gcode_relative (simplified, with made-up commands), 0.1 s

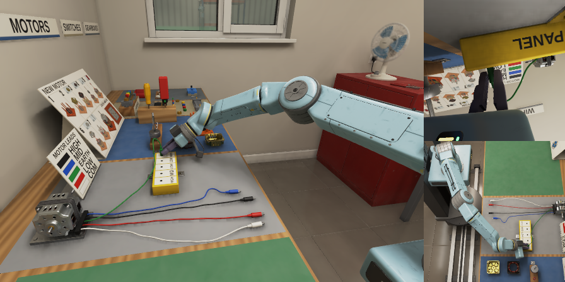R 573 -574 853, 80 15 -58, -17 99 1, 11. Camera 537 134 1231, -16 -88 -44, -98 18 1

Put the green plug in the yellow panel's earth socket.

G91 G1 X0.0 Y0.0 Z0.0 A0.0 B0.0 C0.0 S25.5
